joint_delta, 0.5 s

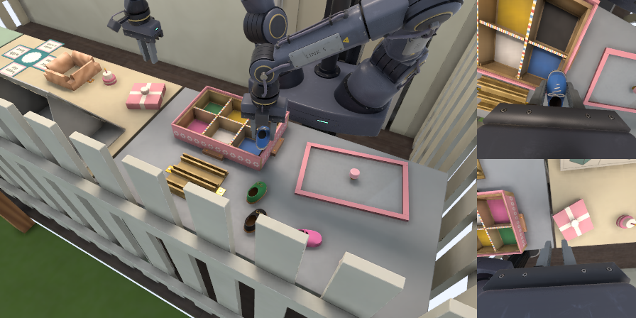R joints 22 3 -18 101 -16 64 -34, 309 -482 181, 0 0 -100, 0 -100 0, 20. L joints -20 46 29 99 -40 61 -94, 384 -54 102, 0 0 -100, -28 96 0, 39. Torso joints 477. Base. Camera 937 190 732, -55 -32 -77, -47 88 -4

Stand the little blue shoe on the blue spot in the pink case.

L466561525470465505407497 B500500500
